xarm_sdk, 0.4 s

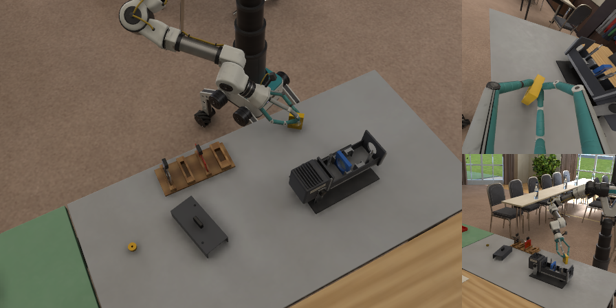R 509 -354 61, 69 43 -59, 53 -85 0, 13, tips 0 -20 199, 6 8 196, -6 8 197. Base. Camera 959 -1159 1291, -36 38 -85, 75 66 -3
arm.set_servo_cartesian([508.8, -353.8, 60.9, 179.8, -54.2, 32.1])
arm.set_gripper_position(65)
arm.move_thumb(0.0, -19.6, 198.7)
arm.move_index(5.9, 7.7, 196.4)
arm.move_middle(-6.3, 7.7, 196.6)
base.move(0.0, 0.0, 0.0)

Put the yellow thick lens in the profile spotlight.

arm.set_servo_cartesian([508.6, -354.3, 68.5, 179.8, -54.1, 32.1])
arm.set_gripper_position(0)
arm.move_thumb(0.0, -0.8, 192.7)
arm.move_index(8.0, -6.3, 194.4)
arm.move_middle(-7.2, -6.4, 194.6)
